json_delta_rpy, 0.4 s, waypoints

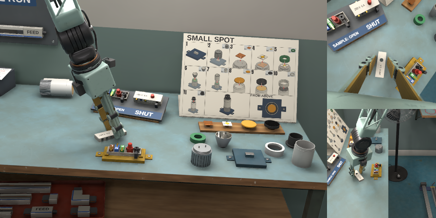R 460 769 31, 30 21 -93, 59 -81 0, 47. Camera 613 -471 688, 0 91 -42, 100 2 6

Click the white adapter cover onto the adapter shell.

{"arm": {"position": {"x": 0.0, "y": -0.1, "z": -0.5}, "rotation": {"roll": 0.1, "pitch": 0.1, "yaw": 0.0}, "grip": 0.15}}
